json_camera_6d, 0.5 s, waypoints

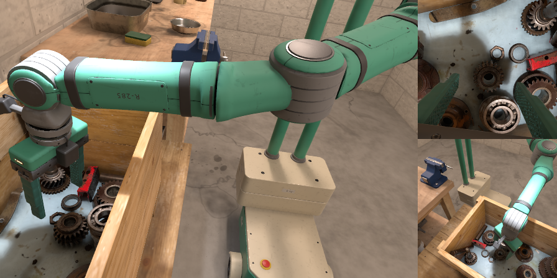R -312 116 611, -24 75 62, 40 -50 77, 89. Camera 673, 14 -80 -59
{"arm": {"position": [-0.312, 0.116, 0.611], "rotation": [-0.885, -0.428, 0.181, 0.400, -0.504, 0.765], "gripper": 0.089}}

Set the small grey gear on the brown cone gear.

{"arm": {"position": [-0.315, 0.121, 0.615], "rotation": [-0.886, -0.428, 0.179, 0.397, -0.500, 0.770], "gripper": 0.089}}
